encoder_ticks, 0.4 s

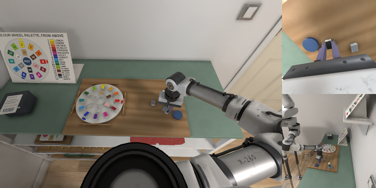R joints 87 92 -108 121 82 -73 -126, 594 -194 37, 0 0 -100, 35 94 0, 18. Torso joints 686. Base. Head -7 53. Camera 244 -9 669, 60 -7 -80, -12 -99 0
3043,3096,816,3421,2986,1217,619,18,686,0,0,2048,1969,2652

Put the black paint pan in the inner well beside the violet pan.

3006,3129,870,3469,3032,1185,678,0,686,0,0,2048,1970,2652
